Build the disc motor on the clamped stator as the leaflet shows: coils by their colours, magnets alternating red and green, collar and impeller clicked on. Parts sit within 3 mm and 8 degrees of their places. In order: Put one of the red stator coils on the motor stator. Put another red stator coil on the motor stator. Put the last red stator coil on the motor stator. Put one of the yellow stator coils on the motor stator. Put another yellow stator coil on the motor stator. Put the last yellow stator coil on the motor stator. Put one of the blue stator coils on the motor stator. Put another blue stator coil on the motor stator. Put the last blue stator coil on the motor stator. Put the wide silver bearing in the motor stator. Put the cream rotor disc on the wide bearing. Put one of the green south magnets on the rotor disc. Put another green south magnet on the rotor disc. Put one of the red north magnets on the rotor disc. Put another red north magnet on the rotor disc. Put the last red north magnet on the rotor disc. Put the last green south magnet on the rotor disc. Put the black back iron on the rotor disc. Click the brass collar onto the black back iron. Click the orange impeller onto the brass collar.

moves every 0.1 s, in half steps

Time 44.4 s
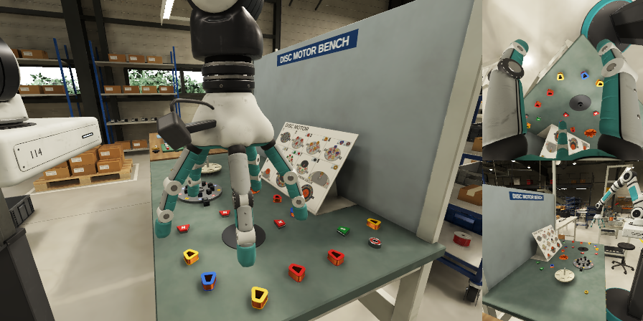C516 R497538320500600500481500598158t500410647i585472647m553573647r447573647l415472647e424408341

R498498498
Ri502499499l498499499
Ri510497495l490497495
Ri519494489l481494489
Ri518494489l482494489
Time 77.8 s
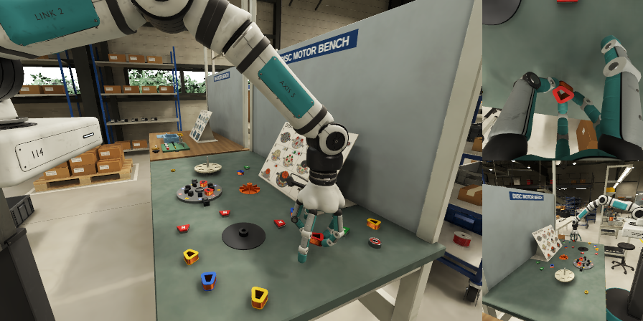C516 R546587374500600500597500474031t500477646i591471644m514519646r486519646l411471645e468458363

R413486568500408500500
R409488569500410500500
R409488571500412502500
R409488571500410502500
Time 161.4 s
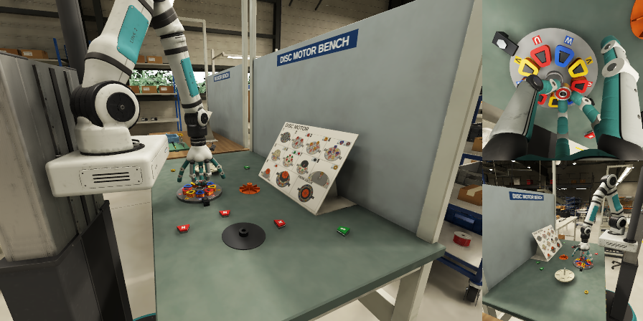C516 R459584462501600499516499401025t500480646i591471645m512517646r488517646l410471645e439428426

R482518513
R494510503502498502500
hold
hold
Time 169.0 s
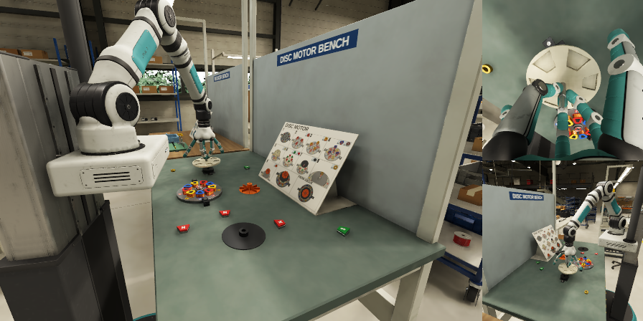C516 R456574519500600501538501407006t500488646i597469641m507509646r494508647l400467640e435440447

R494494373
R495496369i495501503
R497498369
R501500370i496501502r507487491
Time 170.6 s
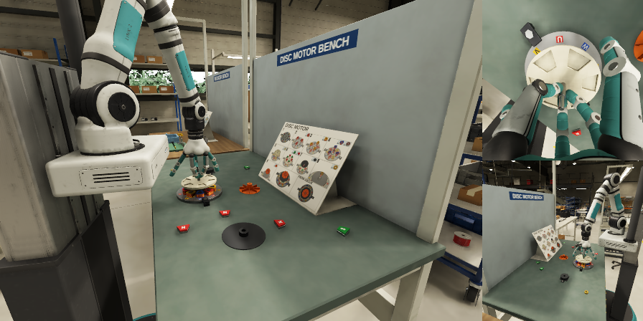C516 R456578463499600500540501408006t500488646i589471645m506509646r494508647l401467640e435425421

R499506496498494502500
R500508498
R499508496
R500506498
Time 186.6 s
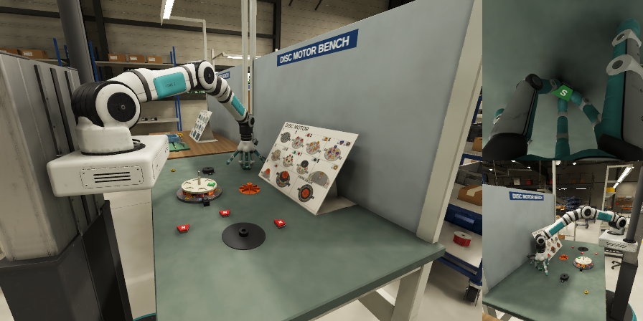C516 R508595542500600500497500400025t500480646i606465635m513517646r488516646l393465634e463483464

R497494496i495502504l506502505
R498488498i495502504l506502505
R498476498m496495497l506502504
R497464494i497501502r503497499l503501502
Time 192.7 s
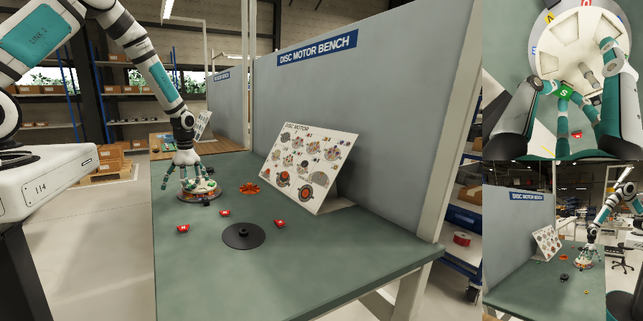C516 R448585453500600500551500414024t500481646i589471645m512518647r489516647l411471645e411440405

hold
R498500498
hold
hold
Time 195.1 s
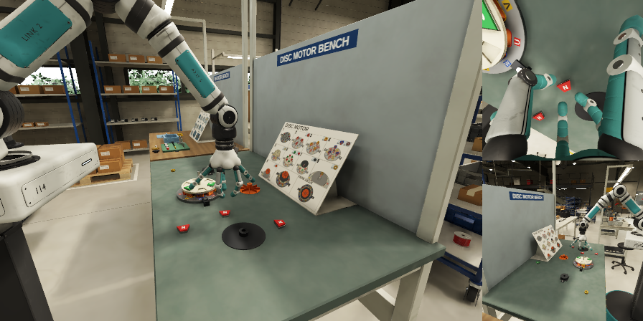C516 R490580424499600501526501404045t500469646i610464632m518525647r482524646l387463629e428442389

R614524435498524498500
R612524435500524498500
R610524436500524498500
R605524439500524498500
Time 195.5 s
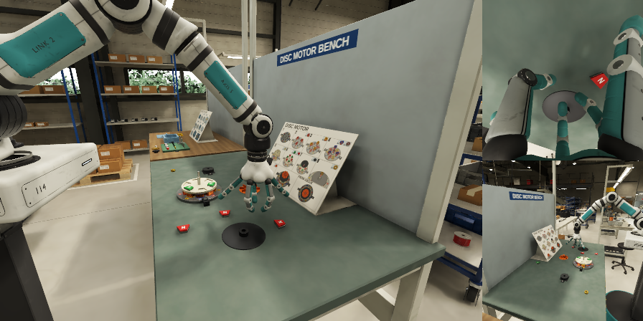C516 R515586410499600500508500400045t500469646i610464632m518525647r482524646l387463629e442454384

R588520448500522498500
R568516459500520498500
R544514474500514498500
R524512486500510498500
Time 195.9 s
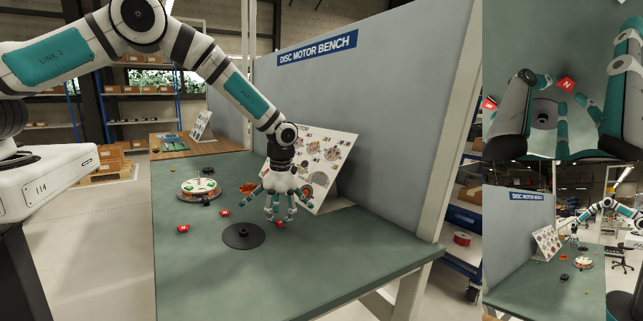C516 R529590402499600500495500400045t500469646i610464632m518525647r482524646l387463629e450465380

R509506492
hold
hold
hold
hold
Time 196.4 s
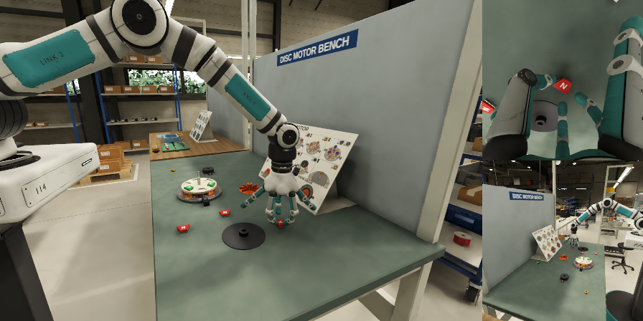C516 R530590402500600500494500400045t500469646i610464632m518525647r482524646l387463629e451466380

hold
R500514498t500503500i503499497m498496499r502498500
R500528498t500507500m496494499r504495500
R500524498t500509500m494491500r505492500
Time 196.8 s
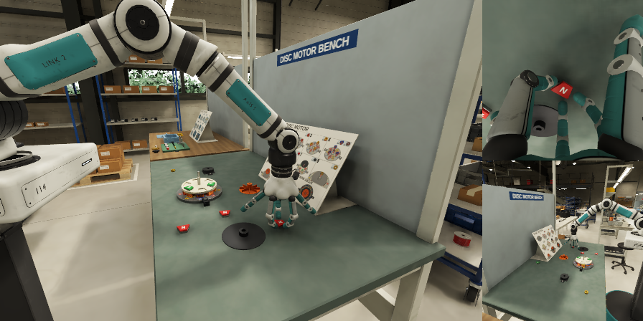C516 R530595402500600500494500400037t500474647i611464631m515521646r484522646l387463629e452468380

R500508498t500506500m497496500r503496500
Rt500504499i501499499m498497499r502497499l501500501
Rt500501500i502499498m499499500r501499500l500500499
Rt500504500m498497500r502497500
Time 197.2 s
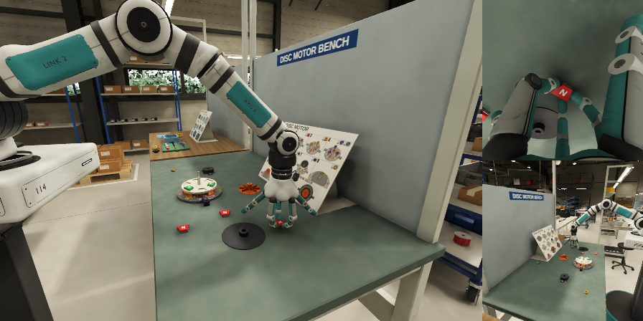C516 R530595402500600500494500400028t500478646i611464631m513518647r487518646l389464630e453469380

Rt500499500l499500499
Rt500501499m499499499r501499499
Rt500504498i500500499m497497498r502498498l498500499
R498496498t500509496i497501503m496495497r504496497l502501502
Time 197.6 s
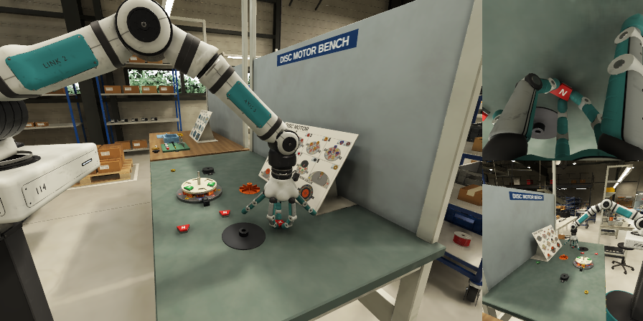C516 R530595402500600500494500400026t500479646i610464632m512517647r487517646l389464631e453469380

R498490498t500509496i494502505m496495496r504495497l506502505
R500478498i494502505m495494496
R498470498500498498500i494502505m495493496r504495497l506502505
R487464506500492498500i494502505l506502505
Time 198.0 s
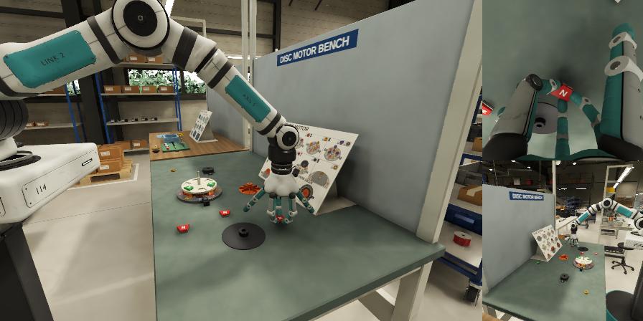C516 R530591402501600500495500400024t500480646i603466638m512517646r488516646l396466637e451467380

R471464517500482500500i496501503l506502505
R446468538500466502500l504501502
R421474557500454502500
R404478574500444500500
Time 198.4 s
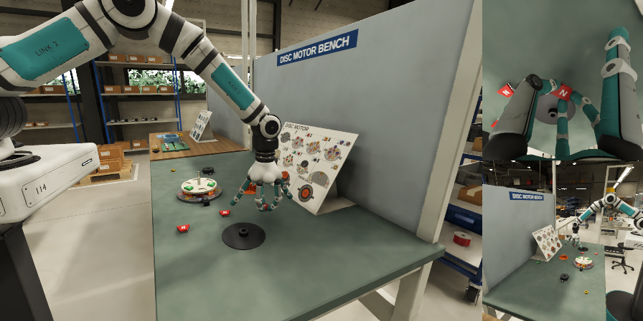C516 R516585413500600500523500403024t500480646i600467640m512516646r488516646l404469642e444457384

R397482581500438500500
R397484585500432500500
R400482587500430502500
R402482589500426502500
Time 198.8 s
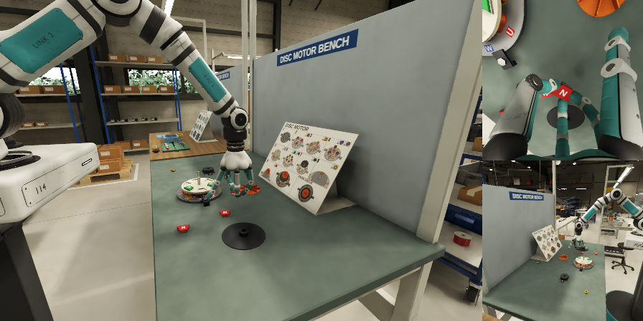C516 R494581432501600499569499427024t500480646i600467640m512516646r488516646l405469643e433448392

R402484587502424502500
R396490575502424502500
R393496562500428502500
R404502543500440502500
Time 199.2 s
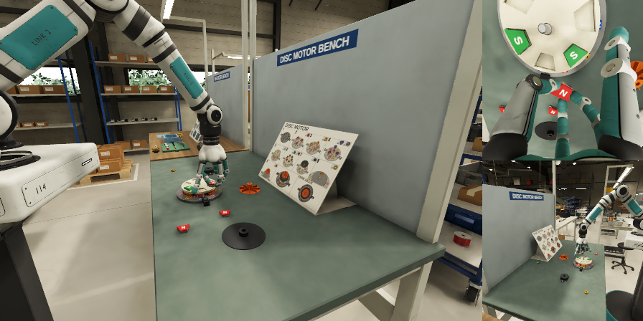C516 R472580448500600500597500475024t500480646i600467640m512516646r488516646l405469643e421443400

R419508525500452502500i499501500r505496498
R447512509502466502500
R472512503502478502500
R488506500500490500500i495502503m494494496
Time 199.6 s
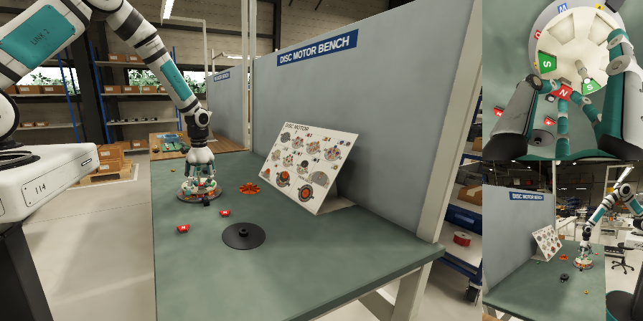C516 R462583451500600500600500499024t500480646i599468640m513516646r488516646l405469643e417442403

R496500499500498500500i493502504
hold
hold
Ri497501501
R499502496
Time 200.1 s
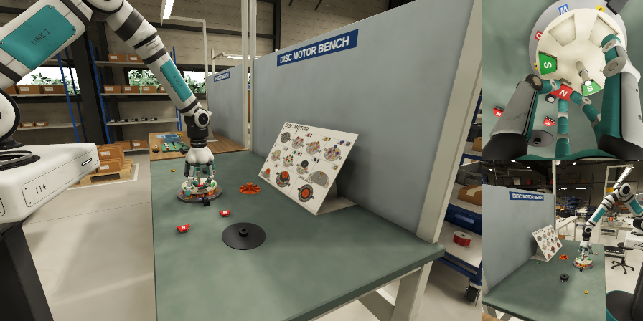C516 R462583451500600500600500499024t500480646i591470644m513517646r488516646l405469643e417442403

R499506494
R499508494500502500500
R499508496
R498508498
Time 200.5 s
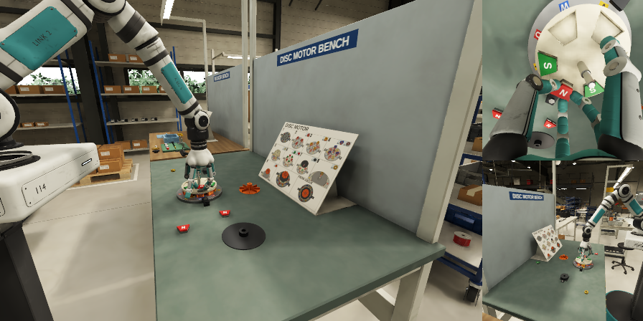C516 R462585451500600500600500498024t500480646i590471645m513517646r488516646l405469643e418443403

R498506498
hold
R500500498
hold
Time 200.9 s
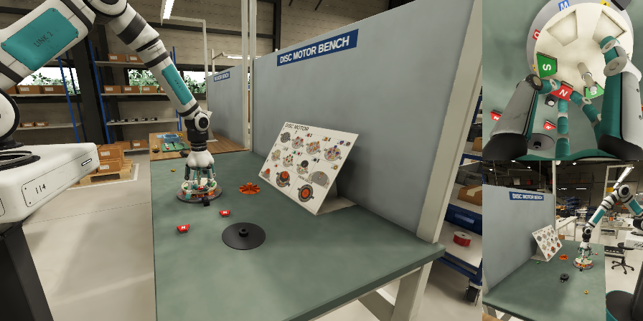C516 R462586451500600500600500498024t500480646i590471645m512516646r488516646l405469643e418444404

hold
R500498498t500505497i499500500m495495497r504497497l496499497
Rt500502499m498498499r501499499l498500499
Rt500499500i501500500m500501500r500501500l499500500
Ri501500500r500501500
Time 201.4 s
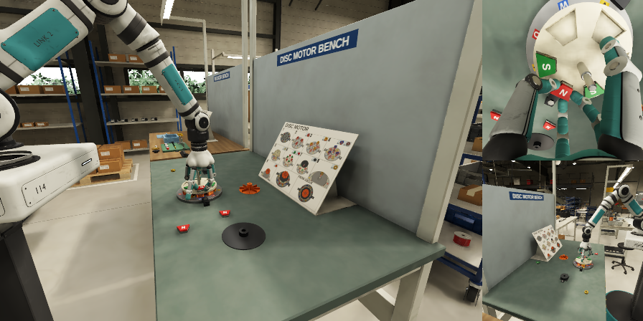C516 R462586451500600500600500498026t500479646i590471645m513517646r488517646l405469643e418444404

Rt500499500m500501500r500501500
Rt500499500m501501500r499501500
Rt500497500i504499498m502503500r498503500l497499498
R498496498t500492500i509497495m504506500r496506500l493497495
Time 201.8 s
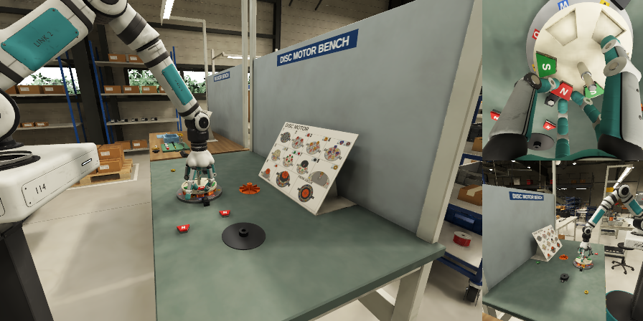C516 R462586451500600500600500498031t500477646i592470644m514519646r487519646l403469642e418444404

R498482498t500490500i514495491m505509500r495506500l491497493
R497462496t500493500i514495490m503506500l491497494
R497434492500496500500t500498501i513496491m501502501l491497493
R498416486500492500500i509497493r499501501l491497493
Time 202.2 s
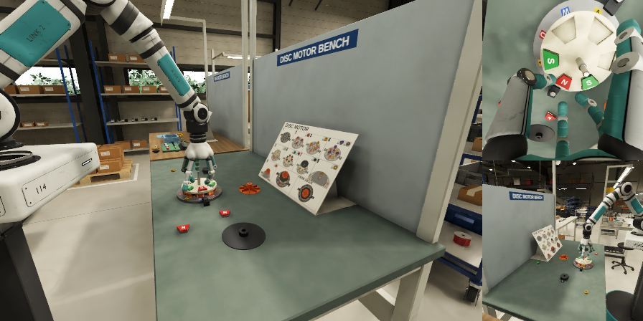C516 R462576450500600500600500500045t500469646i609464633m518525647r482524646l392465634e415439400

R497426470500490500500i505498495m500499500
R493450450500488500500l497499497
R491482424500480500500i504499496l498499498
R488510400498472500500i504499496l497499497
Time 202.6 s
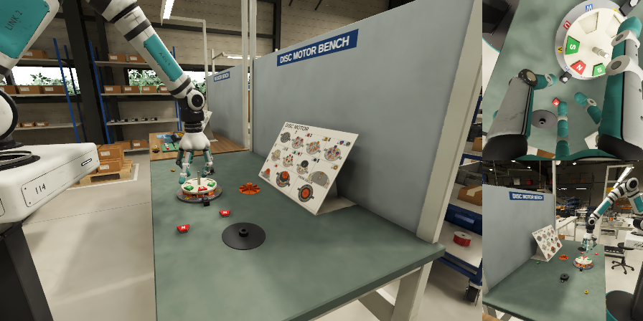C516 R460568437500600501599500513045t500470647i609464633m518524646r482525647l389464631e409431390

R489532384498464500500
R490542376500456500500l498500498
R488552376500454500500
R488560384498458500500
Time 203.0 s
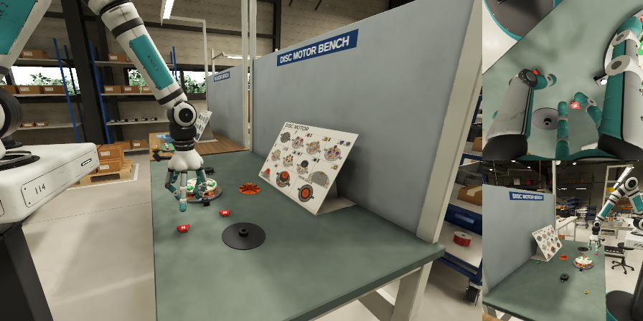C516 R458578411499600501590500544045t500470647i609464633m518524646r482525647l389464631e411429382

R487560405498466500500
R489554429500474498500l497499497
R492542457500484498500
R496528478
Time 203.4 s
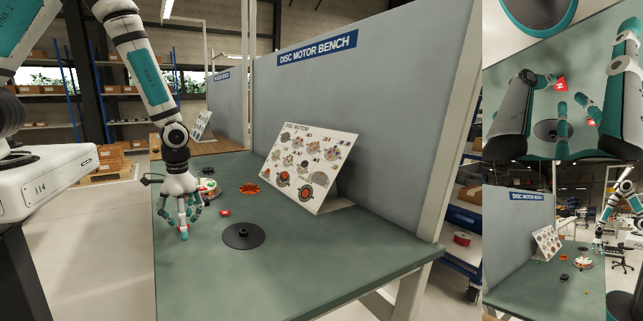C516 R456589398500600501581500558045t500470647i609465633m518524646r482525647l389464631e419433380

R499512492498498500500
hold
Rl498499498
hold
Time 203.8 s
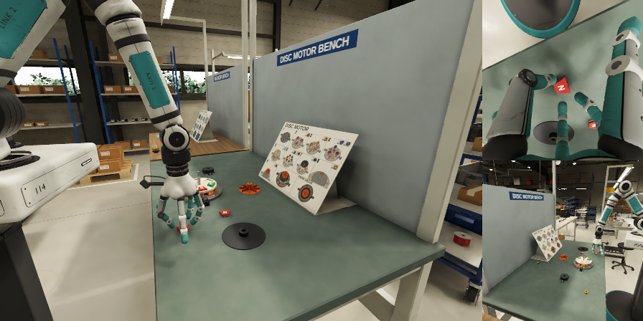C516 R456590398499600500581501558045t500470647i609465633m518524646r482525647l388464630e420434380

R500502498t500503500m499499500r502498500l499499499
R502518498502500498500t500506500m497496500r504495500
R502532498t500509500m495493500r505493500
R502524498t500506500m494492500r504495500
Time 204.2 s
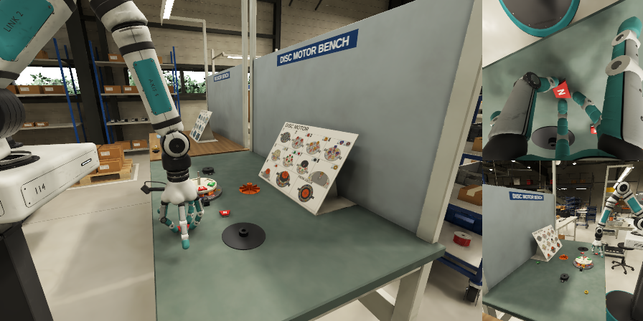C516 R456595398500600500581500558032t500477647i609465633m515520647r486520647l387463629e424436382

R500510498t500506500m497496500r504495500
Rt500501500m497496500r503496500
Rt500504498m498498498r502497498
Rt500507496i501500499m497496497r503495496l503501502
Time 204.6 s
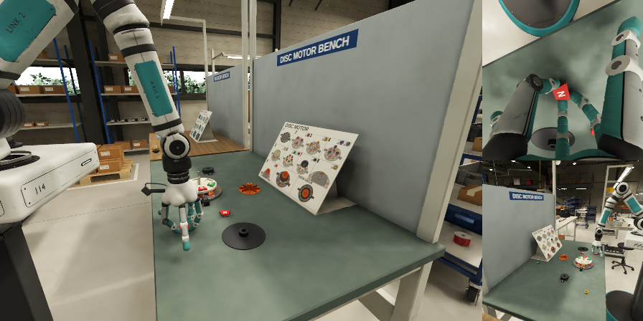C516 R457595398501600500581499558026t500479647i609465633m512517647r488517647l387463629e425437382

Rt500510495i498501502m496494496r505493495l506502506
Ri495502504l506502505
Rt500508496i495502504m496495497l506502505
R497496496i495501504l506502505
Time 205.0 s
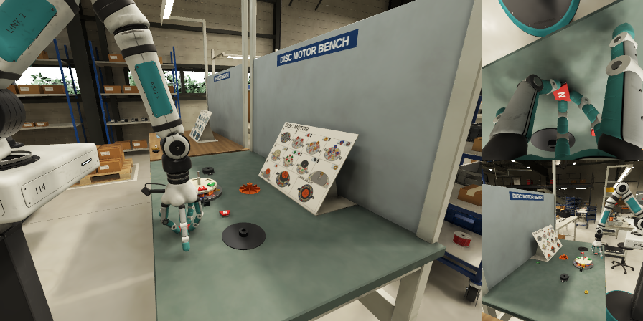C516 R457596398500600500581500558024t500481646i603467637m512516646r488517646l394466635e425437382

R497490496i495502504l506502505
R500482498i496501502l506502504
R500474498500498500500
R498470500500488498500
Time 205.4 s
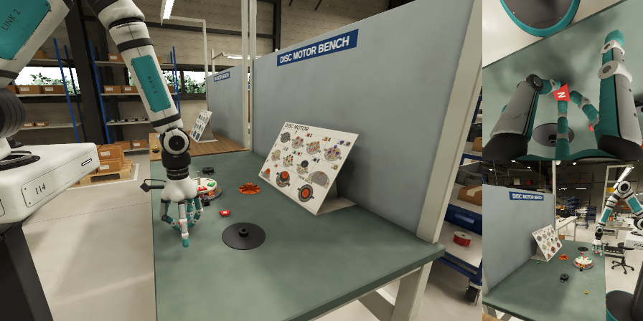C516 R457592397501600500580499560024t500481646i596469643m512516646r488517646l401468640e422435381

R497470505500474500500i503499498m495496497l505502503
R492470524500452500500l506502504
R488468547500432498500
R479466577500422498500
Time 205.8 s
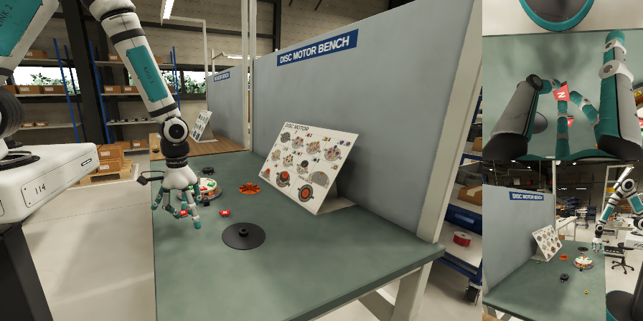C516 R455585405501600500550499587024t500481646i598468642m512516646r487517646l407470644e416431381

R471468599498420498500
R467470612499426496500m496497498l500500499
R466472618501436496500
R468472619502448498500
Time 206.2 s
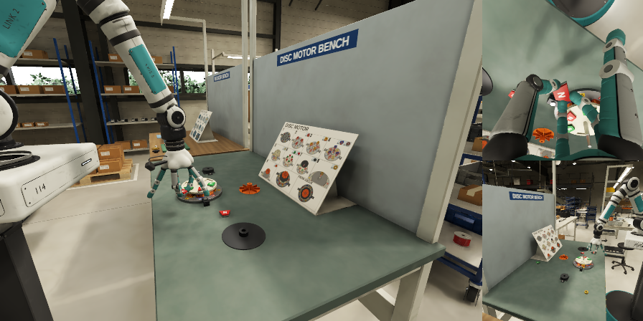C516 R448579431504600500498500600024t500481646i598468641m512516646r487517646l408470644e408430390

R472476619501458496500r506494496l503501501
R476490618501470496500
R482504613501480496500
R488516594502488498500
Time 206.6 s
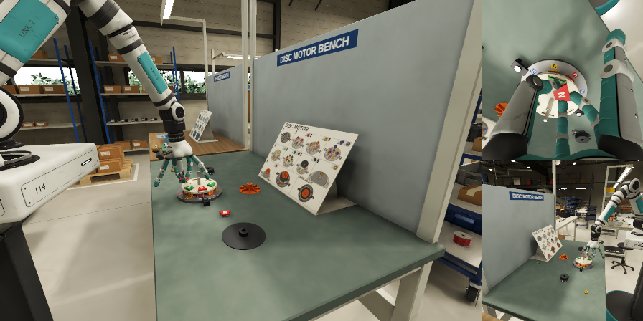C516 R444578456507600501477501597024t500481646i598468641m512516646r488517646l410471645e404435401

R492522570504494497500
R496520543
R498514521502498500500
R499506506
